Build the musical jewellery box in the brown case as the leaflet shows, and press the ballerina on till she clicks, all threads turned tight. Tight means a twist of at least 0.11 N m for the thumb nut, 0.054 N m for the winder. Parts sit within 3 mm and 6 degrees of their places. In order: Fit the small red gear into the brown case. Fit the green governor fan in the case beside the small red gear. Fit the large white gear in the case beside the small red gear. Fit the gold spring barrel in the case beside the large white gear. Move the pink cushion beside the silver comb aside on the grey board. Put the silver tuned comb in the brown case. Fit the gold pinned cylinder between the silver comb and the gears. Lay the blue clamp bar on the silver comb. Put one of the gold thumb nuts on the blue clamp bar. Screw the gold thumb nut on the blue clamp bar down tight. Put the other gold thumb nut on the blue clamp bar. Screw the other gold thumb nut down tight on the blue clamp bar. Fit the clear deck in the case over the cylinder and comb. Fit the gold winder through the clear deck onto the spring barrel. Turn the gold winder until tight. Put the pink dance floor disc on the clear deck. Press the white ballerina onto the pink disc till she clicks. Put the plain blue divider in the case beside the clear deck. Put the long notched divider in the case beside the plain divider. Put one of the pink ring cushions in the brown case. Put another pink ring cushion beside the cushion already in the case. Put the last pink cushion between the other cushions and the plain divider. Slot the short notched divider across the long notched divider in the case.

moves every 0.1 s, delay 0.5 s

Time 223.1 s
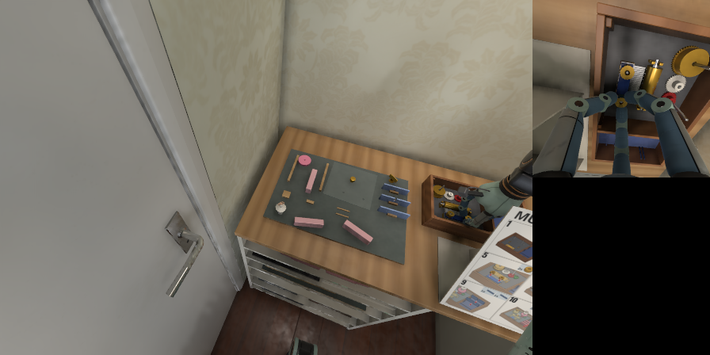C555 R649658326500600500573500568014t500485646i513506647m487508646e601545275

R500499499500478500500t500502499i497499499m503498499
R500498500500453500500t500499500i501500500m499501500
R500498500500442500500t500497500i503501500m497502500
R500498500500441500500t500497500
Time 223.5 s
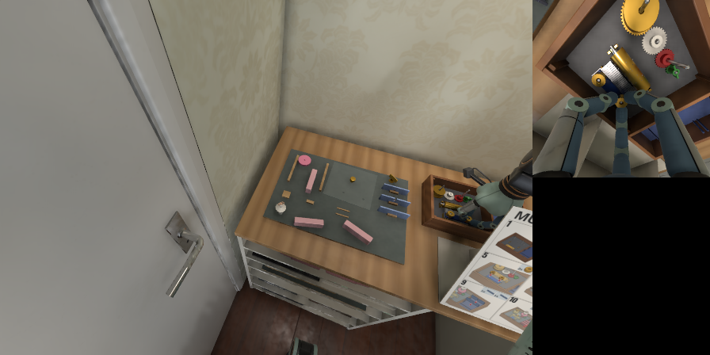C555 R649658326500600500600500493013t500486646i513506646m487508646e601545276

R500500500500441500500
R500502500500445500500t500504501i495498500m503497501
R500502500500467500500m503497501
R500502500499494500500t500505500i495498500m504497500
